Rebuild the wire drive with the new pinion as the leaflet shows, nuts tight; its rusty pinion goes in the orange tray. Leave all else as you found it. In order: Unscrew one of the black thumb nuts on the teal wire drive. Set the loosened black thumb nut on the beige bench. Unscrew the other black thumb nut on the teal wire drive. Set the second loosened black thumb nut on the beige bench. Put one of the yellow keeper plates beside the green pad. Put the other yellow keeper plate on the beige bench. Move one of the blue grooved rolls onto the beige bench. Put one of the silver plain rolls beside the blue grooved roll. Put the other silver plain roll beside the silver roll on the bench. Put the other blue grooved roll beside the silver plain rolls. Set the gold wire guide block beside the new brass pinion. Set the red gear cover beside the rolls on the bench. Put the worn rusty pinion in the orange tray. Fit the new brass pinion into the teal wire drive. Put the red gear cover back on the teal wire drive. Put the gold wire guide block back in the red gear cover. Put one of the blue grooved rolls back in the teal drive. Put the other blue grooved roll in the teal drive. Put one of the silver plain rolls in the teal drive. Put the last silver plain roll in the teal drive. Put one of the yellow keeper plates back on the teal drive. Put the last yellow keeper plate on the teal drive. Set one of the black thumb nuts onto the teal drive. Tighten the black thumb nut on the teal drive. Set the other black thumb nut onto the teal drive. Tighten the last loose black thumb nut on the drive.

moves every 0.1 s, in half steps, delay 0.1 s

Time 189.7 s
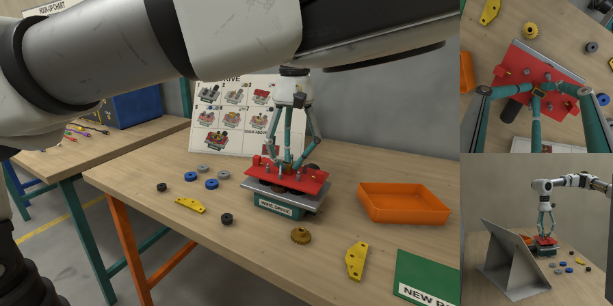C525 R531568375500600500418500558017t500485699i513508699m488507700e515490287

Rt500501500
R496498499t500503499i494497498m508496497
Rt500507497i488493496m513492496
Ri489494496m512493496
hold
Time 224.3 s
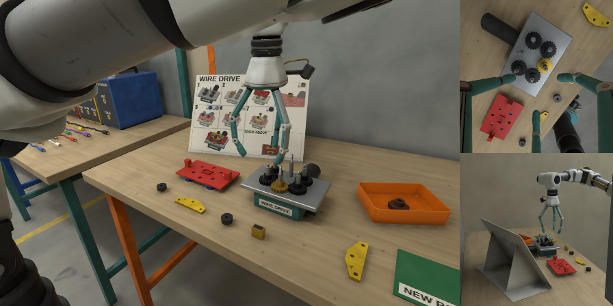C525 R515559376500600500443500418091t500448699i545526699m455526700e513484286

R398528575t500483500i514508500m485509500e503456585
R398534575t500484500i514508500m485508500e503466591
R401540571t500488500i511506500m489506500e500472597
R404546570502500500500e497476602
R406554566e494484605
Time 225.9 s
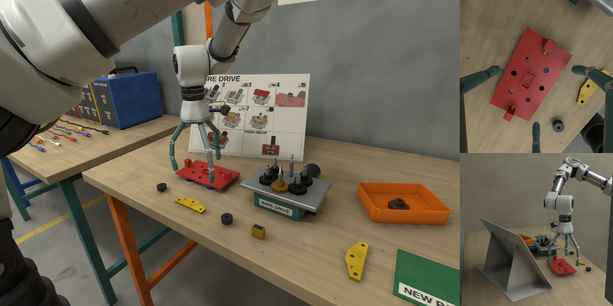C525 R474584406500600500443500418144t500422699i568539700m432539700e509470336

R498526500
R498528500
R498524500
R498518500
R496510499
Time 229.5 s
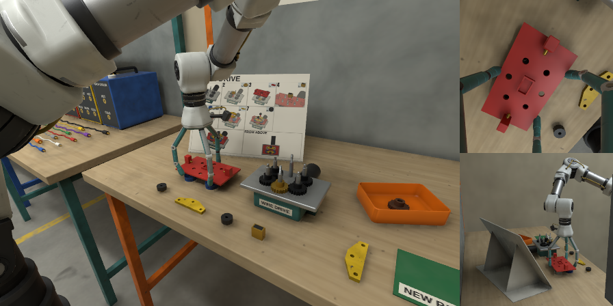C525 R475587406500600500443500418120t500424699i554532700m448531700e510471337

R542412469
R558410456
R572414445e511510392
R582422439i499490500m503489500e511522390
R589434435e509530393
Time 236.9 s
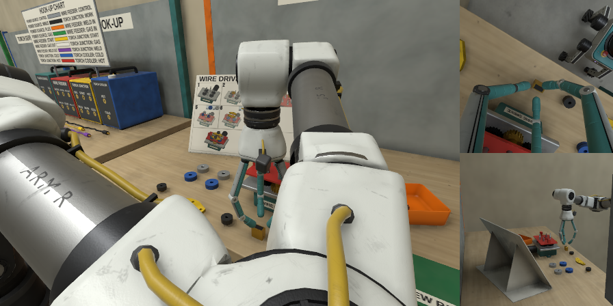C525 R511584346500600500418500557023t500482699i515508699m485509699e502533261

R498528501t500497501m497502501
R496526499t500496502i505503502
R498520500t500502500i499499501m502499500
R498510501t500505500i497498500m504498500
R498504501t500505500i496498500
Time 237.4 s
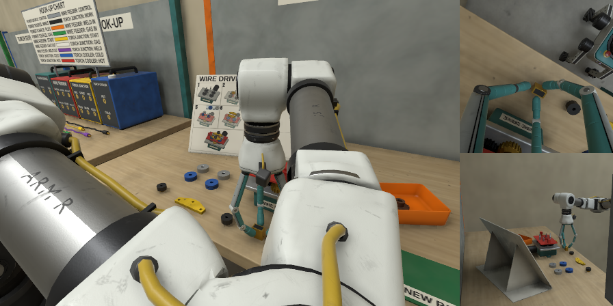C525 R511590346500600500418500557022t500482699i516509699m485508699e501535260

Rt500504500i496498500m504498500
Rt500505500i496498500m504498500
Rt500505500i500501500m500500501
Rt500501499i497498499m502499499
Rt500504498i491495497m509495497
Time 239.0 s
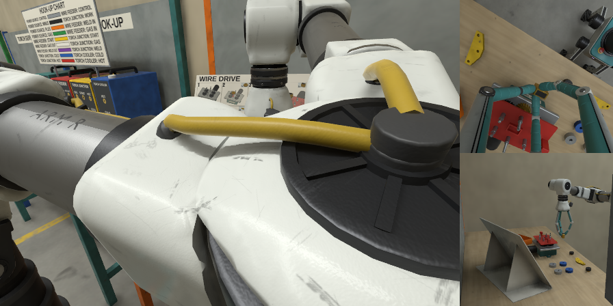C525 R515566353500600500418500557009t500492698i512505699m489505699e509515267

R555436583i485495495m515495495e516376572
R554458585e513406575
R549488573502502499500
R536512556
R522532530t500505499m515495494
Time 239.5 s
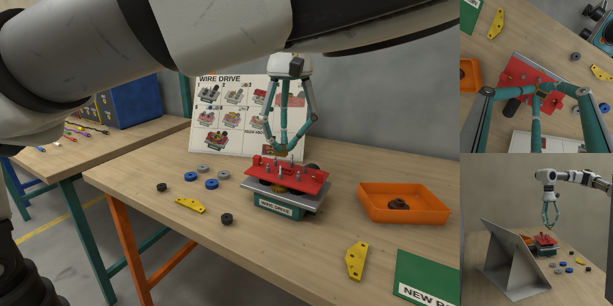C525 R528554371500600499418500558009t500492697i511506699m489505699e513486284

R507542512
R501542502
R498534500
R496520499
hold
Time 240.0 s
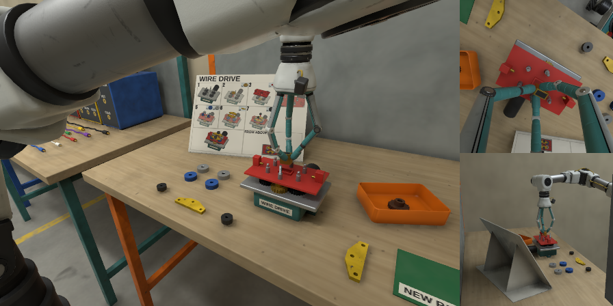C525 R531563375500600500419500558009t500492698i511506699m490505699e514486288

Ri484495494
hold
hold
R500500498503500505500
R505502495506498510500
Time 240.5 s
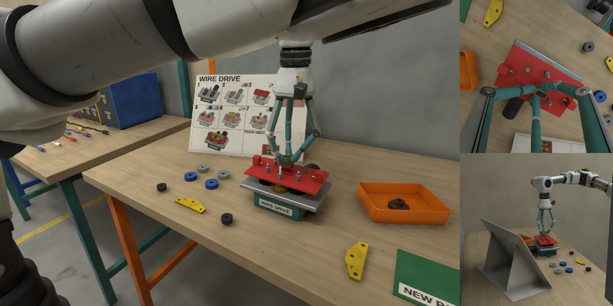C525 R531564375500600500419500558009t500492698i511506699m490505699e514486287

R503506495506498510500
R500506498m516496494
R496506499
R496504501
R496502499
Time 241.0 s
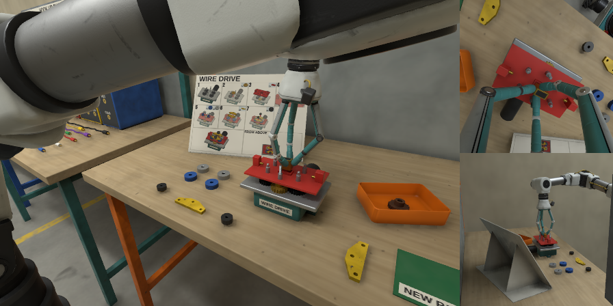C525 R531566375495600503418494557009t500492698i511506699m490506699e514489286

hold
hold
hold
R498496500500502500500
R498498500
R498500500500502500500t500504499i483496494
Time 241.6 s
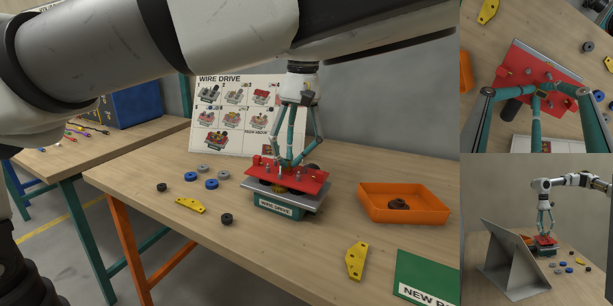C525 R531567375495600503419494558009t500492698i511506699m490506699e514489286

R496502499
R496502499i484496494
R496504499
R496504499
R498504500
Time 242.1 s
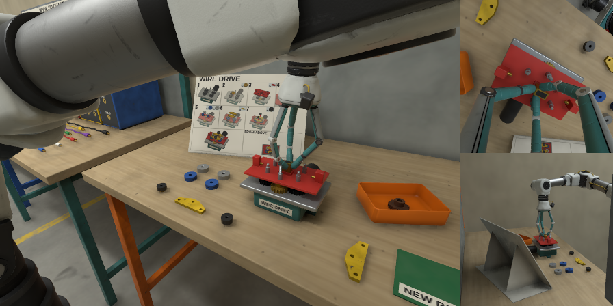C525 R531568375495600503419494558009t500492698i511506699m490506699e514489286

Rt500503499m516496494
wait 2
Rt500502499i492498497m508498497
Rt500501500i499500500m500500501
Rt500499500i501500500m499500500
R496494501t500498500i501501500m498501500
R496486501495500495500t500497500i501501500m498501500
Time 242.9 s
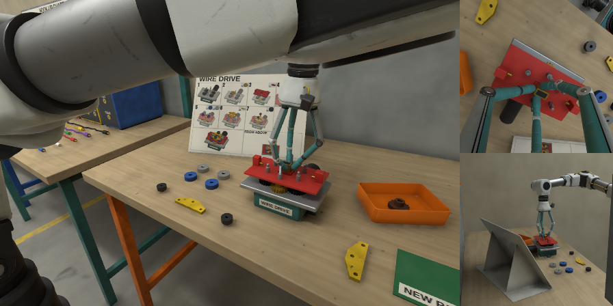C525 R531568375495600503419494558012t500491698i514507700m489507699e514490286

R496474501493500488500t500500499i499500500m499500500
R494460501t500494500i503503500m495502500
R491450502t500487501i508506500m491505500
R480450508500496500500t500483502i513508500m487507500e499490506
R463458518500490500500t500488501i508505500e500488510
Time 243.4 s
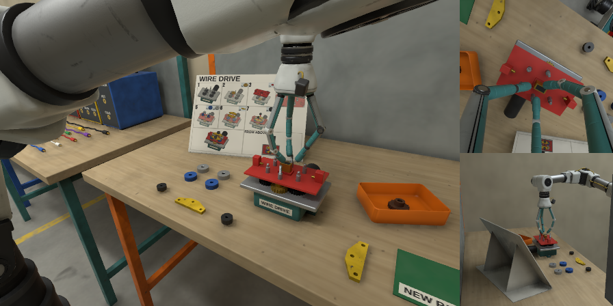C525 R531561375500600500419500558031t500479699i520512700m481511699e514485287

R437474533500484500500i504502500m495503500e501482523
R418488544498480500500t500498500e502474535
R401506553498476500500
R394518557500476500500
R390528558502476500500
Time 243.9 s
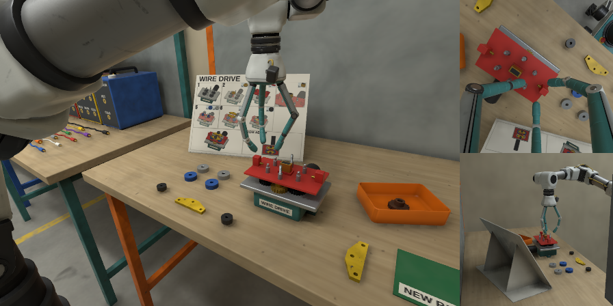C525 R515558384501600499411501546047t500471700i526515700m474515699e514480294

R390532558501476502500
R390536558501476502500e500478578
R392540557500478502500e501484584
R393544555502478500500e498490588
R395548556502478500500
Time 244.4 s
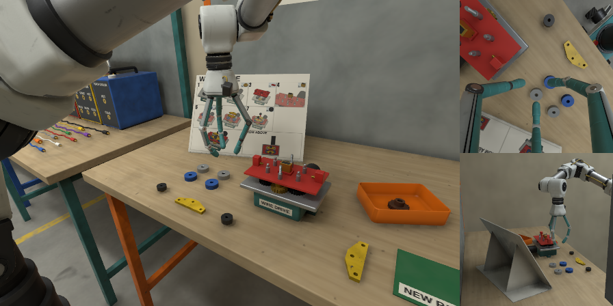C525 R491567397501600499404501529047t500471700i526515700m474515699e513472312

R397552554502478500500
R404554550501480502500
R416552542501482502500e488510588
R433548534502486500500e491518572
R456540523502490500500e494520552
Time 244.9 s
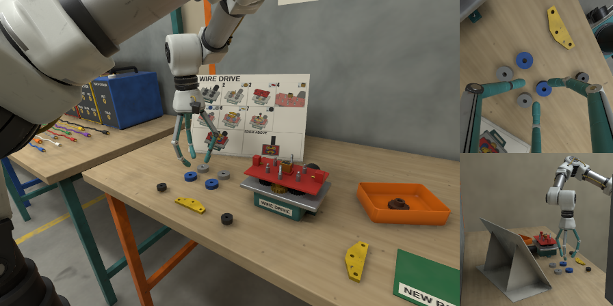C525 R469579408501600499401501513047t500471700i526515700m474515699e509469336

R472532514
R486518505
R494508501
hold
hold
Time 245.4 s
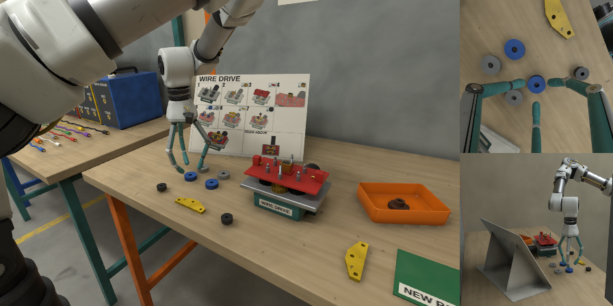C525 R464585411500600500401500510047t500471700i526515700m474515699e507471345

R498506500
R498516500
R498526500
R498528500
R496524499
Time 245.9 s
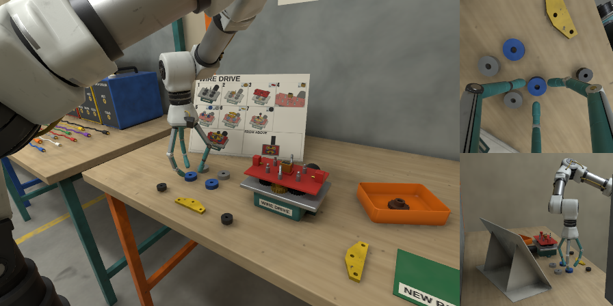C525 R465589411500600500401500510047t500471700i526515700m474515699e508472346

R496518499t500503500i497498500m502499500
R498512500t500505500i495497500m504498500
R498506500t500505500m504498500
Rt500505500i495497500m504498500
Rt500505500i499500500m504498500
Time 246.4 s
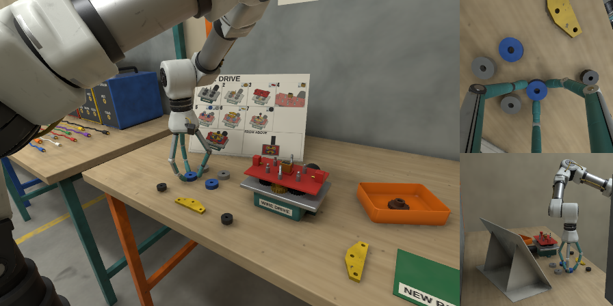C525 R465592411500600500401500510037t500476700i522512700m478513700e508474348

Rt500501500i499499500m501500500
Rt500504498i493496498m506497498
Rt500508497i488493496m510494496
R496496499m510494497
R496486499
R499474498
R508458494500496500500
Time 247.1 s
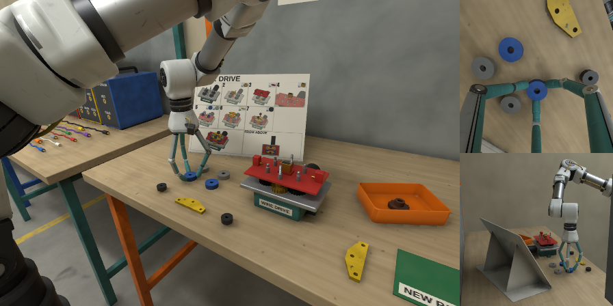C525 R465592411500600500401500510034t500478699i521512699m479512699e507474347

R517446488500490500500e513494454
R536436476500482500500t500508498i488493496m511494497e519494428
R554428463500476500500t500509498i487492496m513494496e523502409
R571426453500472500500t500510497i485491495m515493495
R581428445498468500500
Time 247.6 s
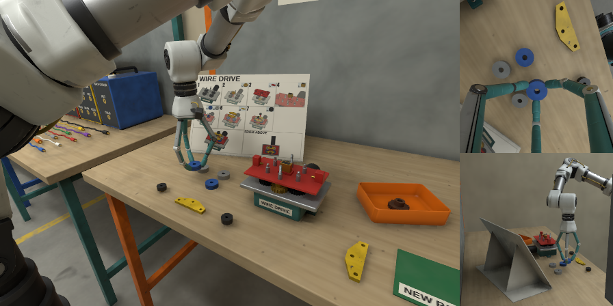C525 R471580407500600500400500500034t500478699i521512699m479512699e510471335

R587434442498468500500
R590438441498466500500e515528391
R594442440499466498500e512536394
R597446438499466498500
R595452436499466498500
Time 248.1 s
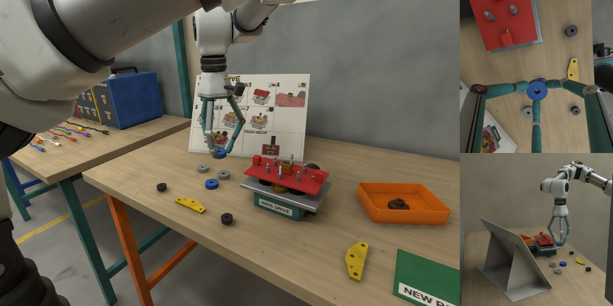C525 R492566394500600500403500475034t500478699i521512699m480512699e514475310

R595458438498466500500
R587468442498468500500
R577480450499472498500
R558496462499480498500e501538459
R539512472499486498500
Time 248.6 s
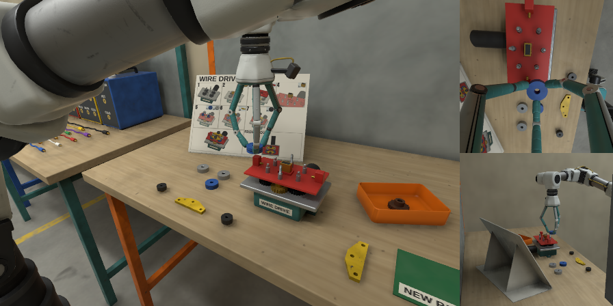C525 R513557381500600500413500451034t500478699i521512699m480512699e514483292

R520522486
R506526493
R498518500
hold
hold
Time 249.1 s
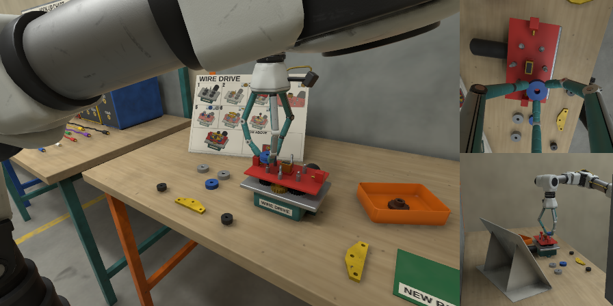C525 R519562377500600499416500446034t500478699i521512699m480512699e515488289

hold
R496504499
R496512499
R498516500
R498516500
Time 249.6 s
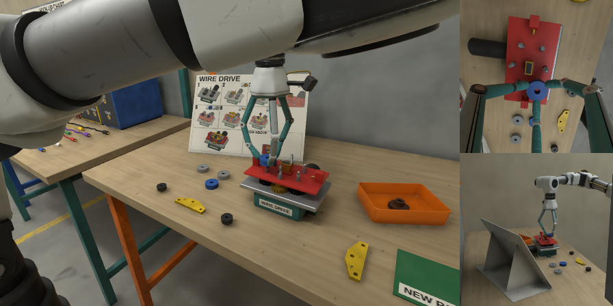C525 R519564377500600499416500446034t500478699i521512699m480512699e515488289

R498514501
R496514501
R496518499
R496522499
R498516500
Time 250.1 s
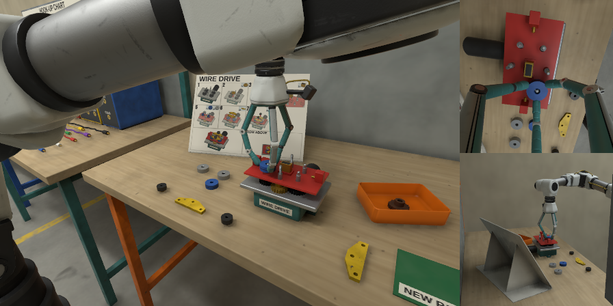C525 R519569377501600499416500446034t500478699i521512699m480512699e515489289

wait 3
Rt500505499i492496498m507496498
R496496499t500499500i500500501m500500501
Ri501500500m499500500
R496494499t500499500i501501500m499501500
R498486500t500498499i501501499m499501499
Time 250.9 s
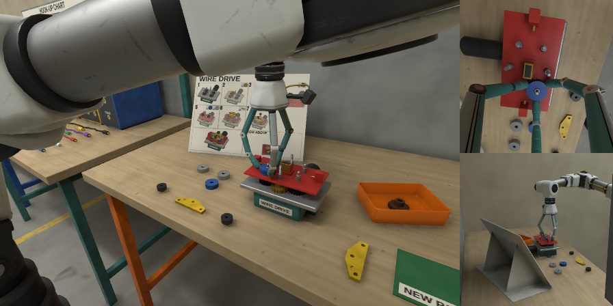C525 R519570377500600500416500446037t500476699i522513700m478513699e515490289

R498474500t500498500i502501500m498502500
R496460499t500497500i503501500m497502500
R494452501500498500500t500497501m498501500
R489448504500492500500t500497501
R484452509500484500500i501501500
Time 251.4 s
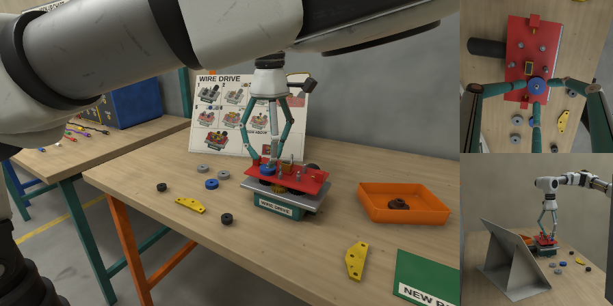C525 R519563377500600500416500445044t500472699i525514700m475515699e515488289

R465470519500468500500m499500500e502492517
R446492530500452500500t500499500
R424518542500438500500
R412536549500432500500
R406552552500428500500
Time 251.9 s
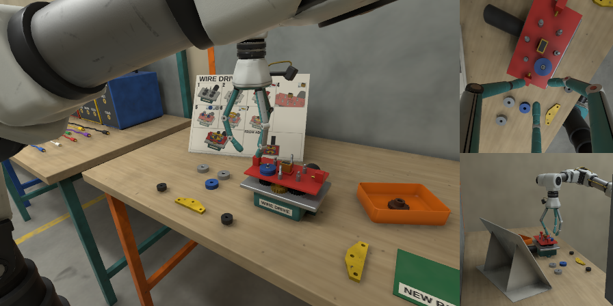C525 R508561384501600500439500421047t500470700i526515700m474515699e515484294

R406560552500430500500
R411566549501432502500e509502576
R415568546501438502500e509510576
R429566539501446502500
R444558530502456500500
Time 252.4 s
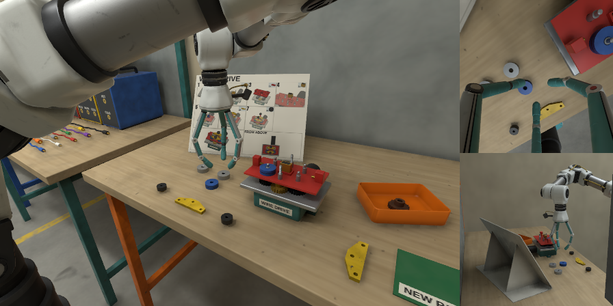C525 R488576395500600499488499401047t500470700i526515700m474515699e516480313

R462546520502472500500
R475534511502486500500
R488520506
hold
hold
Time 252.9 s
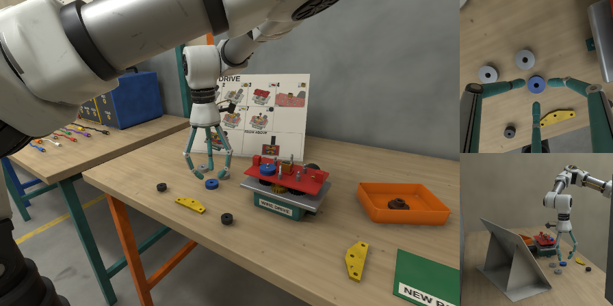C525 R482585399500600500505499400047t500470700i526515700m474515699e516481323

hold
R497506497
R497516497
R496526499
R498526500e500504508
R498524500e498496508
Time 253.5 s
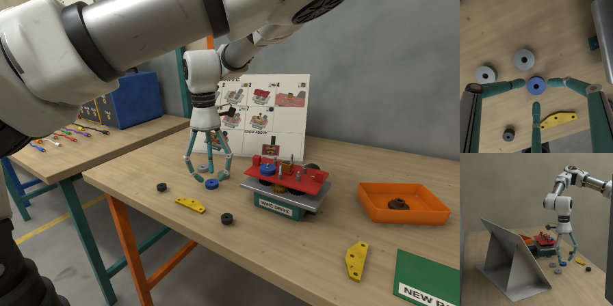C525 R481588398500600500505500400047t500470700i526515700m474515699e517482324

R498518500t500503500i497498500m502499501e499496504
R498510500t500505500i495497500m504498501e500498502
R498506500t500505500m504498500
Rt500505500i495497500m505497500
Rt500501500i495497500m505497500
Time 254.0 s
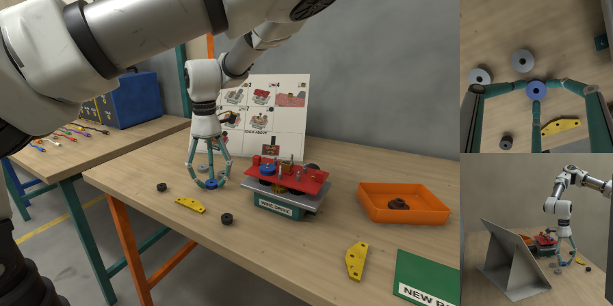C525 R482592398500600500505500400038t500475700i522513700m478513700e516481326

Rt500501500i498499500m501499500
Rt500506498i493496497m506496497
Rt500511497i488493496m512494496
R498496501t500512496i486492495m515492495
R498486500t500511497
R498472500
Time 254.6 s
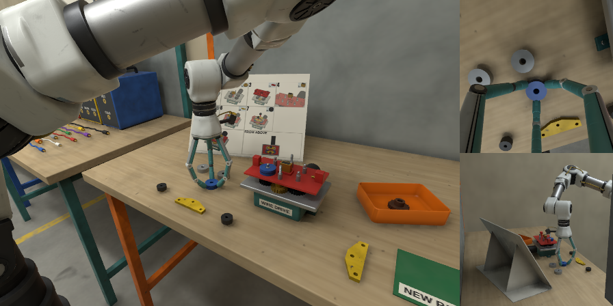C525 R482592398500600500505500400034t500477699i520512699m480512699e516481326

R499452498i486491495
R503436495m514491495
R517418488500504500500
R532406477500506500500e497490434
R551402465500510500500e500500414
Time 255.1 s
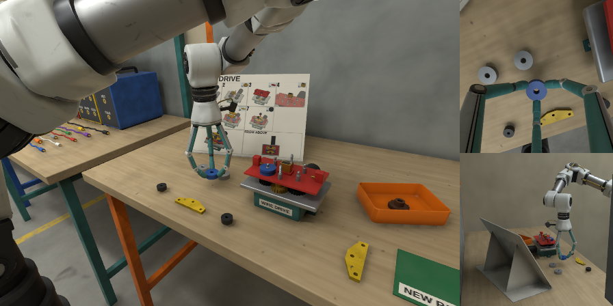C525 R483582398500600500504500400034t500477699i520511699m480512699e515477321

R566406454500512500500e499510407
R580418447498514500500e499520405
R588430440498514500500
R595444438498514500500
R597454434498514500500
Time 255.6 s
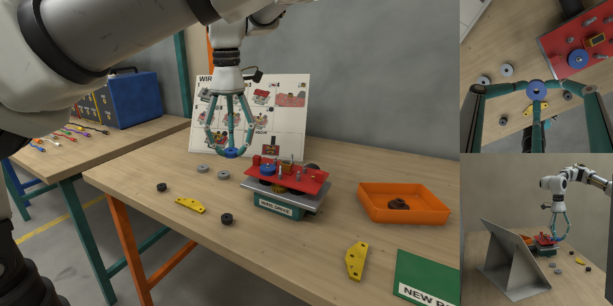C525 R499562388500600500495500400034t500477699i520511699m480512699e515479300

R600464433498516500500
R602476431499516498500i485492495m513491496
R599488437499516498500
R590500441499514498500e498552456
R570514455499510498500e499544469
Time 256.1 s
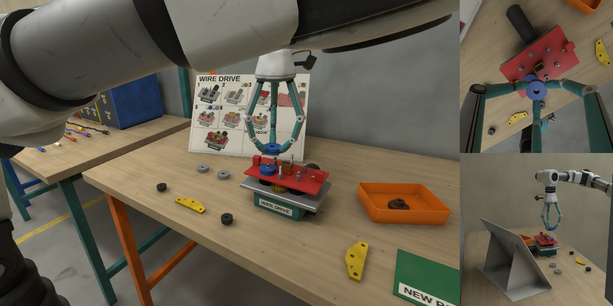C525 R523555373500600500483500402034t500477699i520512699m480512699e513488284

R547526466499506498500
R523532483
R508530494
R500520500
hold
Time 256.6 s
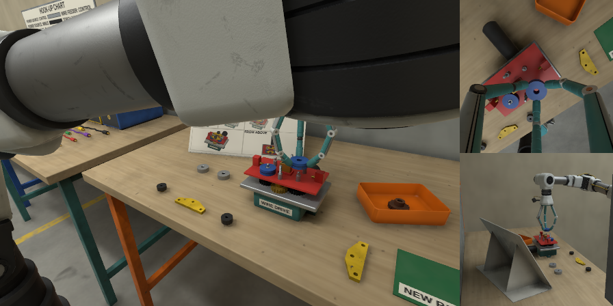C525 R534561366500600500478500403034t500477699i520512699m480512699e513495279

R496498499
hold
R496496499
hold
R498504501
R498512501
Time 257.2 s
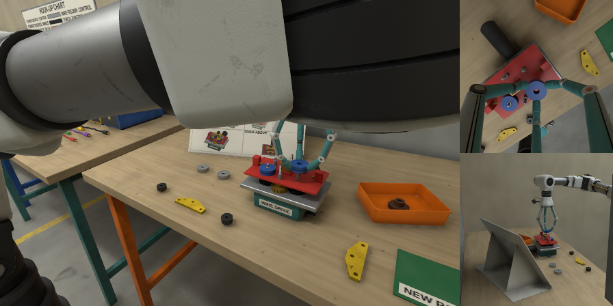C525 R534562366501600500478500403034t500477699i520512699m480512699e513496279

R498518501
R498518501
R496516499
R496514499
R496516499
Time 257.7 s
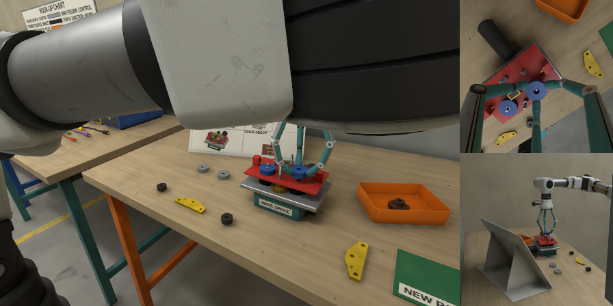C525 R534567366501600500478500402034t500477699i520512699m480512699e514496280

R496520499
R496514499
hold
hold
Rt500507499i489494497m510493497
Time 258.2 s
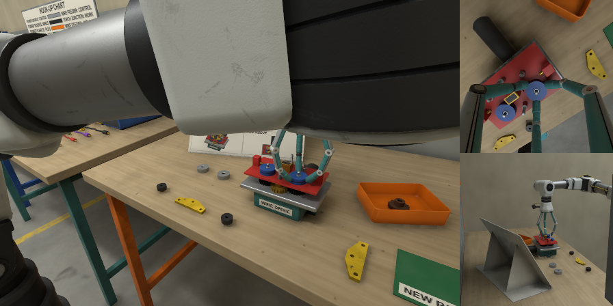C525 R534570366501600500478500402034t500477699i520512699m480512699e514497279

Rt500502499i496498499m503498499
R498496500t500499500i501500500m499500500
Ri501501500m499501500
R498486500t500499500i501501500m499501500
R496476499t500498500i502501500m498501500
R496460501t500496500i503502500m497502500
R496452501500502500500i504502500
R492448506m498501500
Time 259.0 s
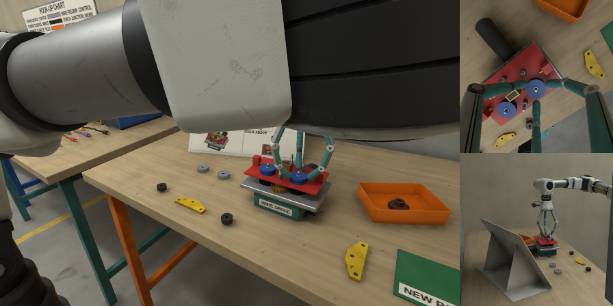C525 R534567366501600500478500403041t500473699i523513700m476514699e513496279

R485450513500504500500t500499500
R468460530500508500500
R450472546500512500500e505468532
R433484567500516500500e508460553
R420496578500518500500
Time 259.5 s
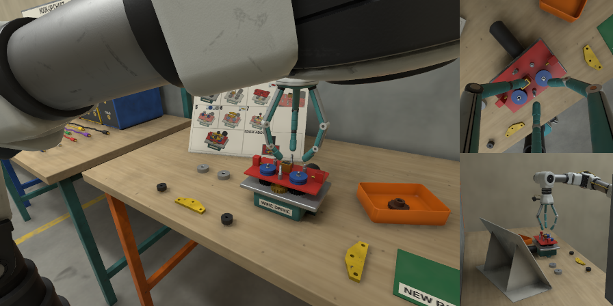C525 R530558371501600500473500404046t500471699i526515700m475515700e514490283

R414506585500520500500
R412514586502520500500
R413522584502518500500
R415532583502518500500e502472589
R417542581502518500500e501482593
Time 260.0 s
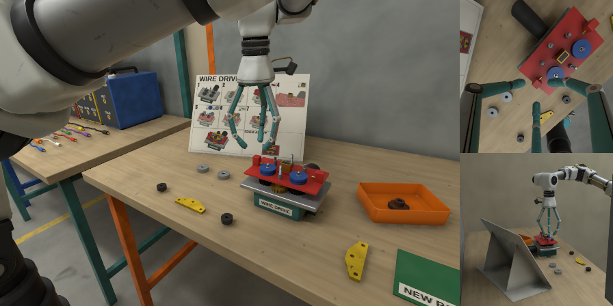C525 R511560390501600499459500409047t500471699i526515700m474515700e514477302

R422552578502516500500e501492595
R428564570502516500500
R437570559502514500500
R453572544502510500500
R468568530
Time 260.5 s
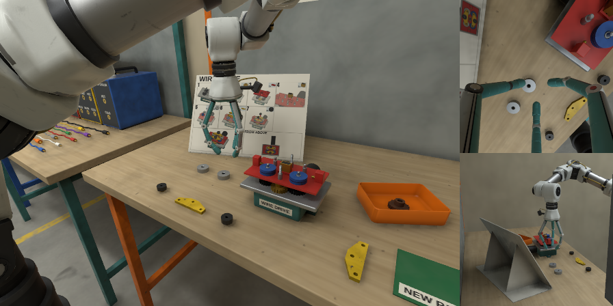C525 R494573407501600499447500415047t500471699i526515700m474515700e513474324

R482556514
R491540504502502500500
R496522501
hold
hold
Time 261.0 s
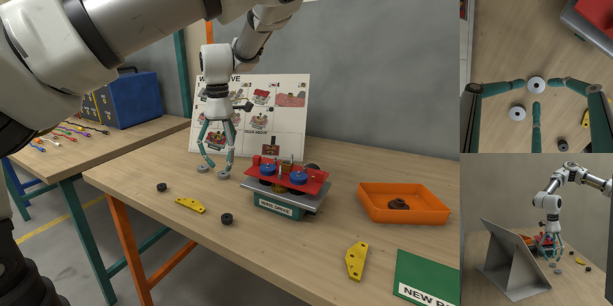C525 R490585411501600499445500416047t500471699i526515700m474515700e513476333

hold
hold
R497506497
R497516497
R497524497
R496526499
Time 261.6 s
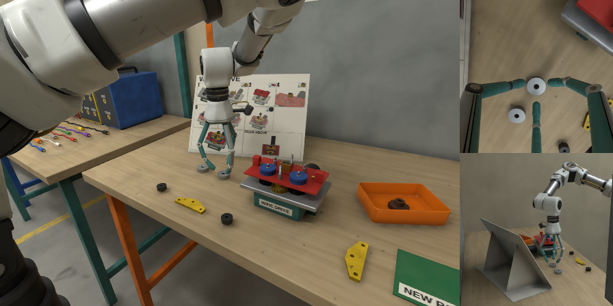C525 R490587410501600500445500416047t500471699i526515700m474515700e513477333

R496524501
R498518501t500502500i497499500m502498500e508520500
R498510500t500504500i495497500m504497500e507516497
Rm504497500
R498500500t500504500i496497500m504498500
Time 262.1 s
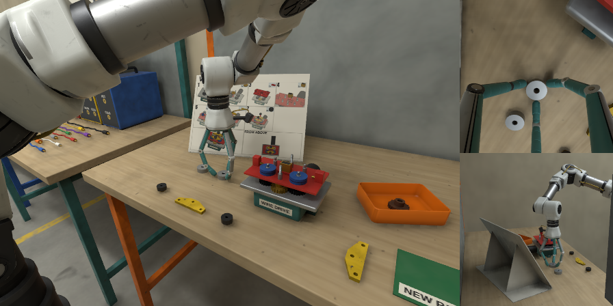C525 R490592411500600500445500416039t500474699i522513700m477513699e514480334

Rt500504500i496497500m505498500
Rt500504501i499500500m501500500
Rt500501500i496498499m503498499
Rt500505498i491495497m509495497
Rt500509496i486491495m514492495
R496486499t500510497i485491495m515491495
R497472497
R499452496
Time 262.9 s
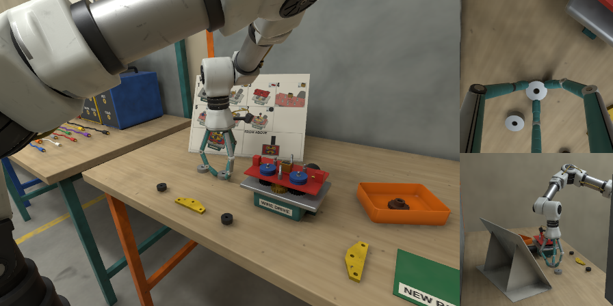C525 R490592411501600500445500416033t500477699i520511699m480511699e514479335

R504438493500502500500m514492496
R515418487500506500500
R530406476500508500500e502484437
R548402462500512500500
R563406449500516500500
